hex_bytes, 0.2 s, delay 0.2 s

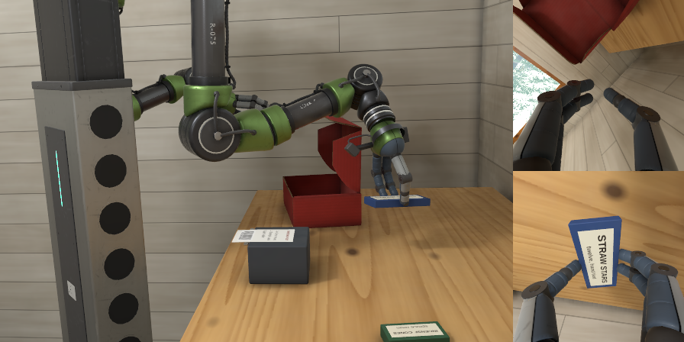R 274 283 1121, 18 98 -1, -22 5 98, 50, tips 0 -33 145, 12 34 147, -12 34 147. L 18 153 1619, 96 27 -4, -13 61 78, 14, tips 0 16 146, 12 -15 147, -12 -15 146. Base. Camera 1187, -1 19 98, 100 4 0

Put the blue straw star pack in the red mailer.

919A6A77477B7CF5A7B8F800800800800800800800800800800800800800800800E39800800800800800800800800800800800800
